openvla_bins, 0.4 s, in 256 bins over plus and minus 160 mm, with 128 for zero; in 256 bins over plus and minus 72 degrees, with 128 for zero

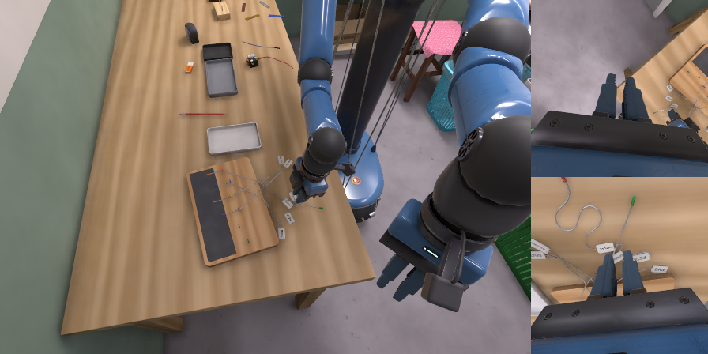R 94 50 771, -14 51 85, 28 84 -46, 14. L 179 146 391, -14 72 68, -73 -54 42, 14. Camera 739, 0 -53 -85

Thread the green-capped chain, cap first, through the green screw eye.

162 143 142 123 146 160 39 128 128 128 128 128 128 39
